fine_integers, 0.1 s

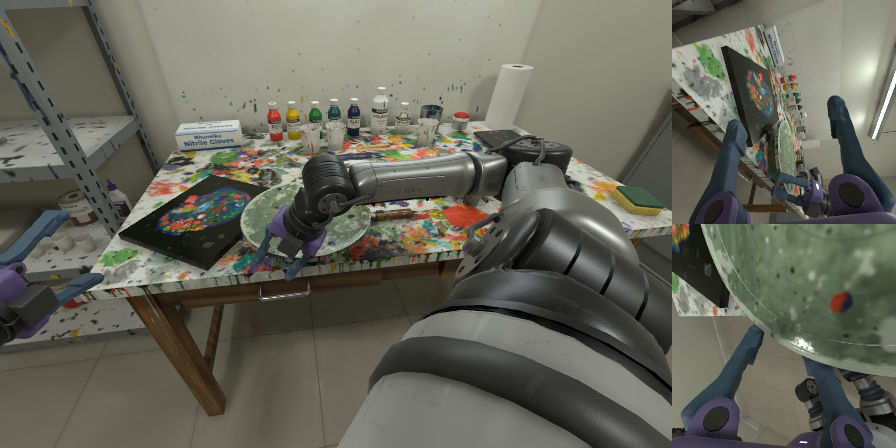R 409 -315 806, 46 19 -87, -80 -33 -49, 50. L 590 -94 905, 57 -82 -10, 5 -9 99, 100. Camera 91 -69 1201, 47 -64 -62, -81 -59 0
40925,-31515,80593,-22325,14931,-3975,4978,59017,-9435,90514,16169,5040,4614,10000

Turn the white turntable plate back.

43059,-34112,80483,-21637,15758,-4278,4963,59034,-9480,90480,16177,5045,4614,10000
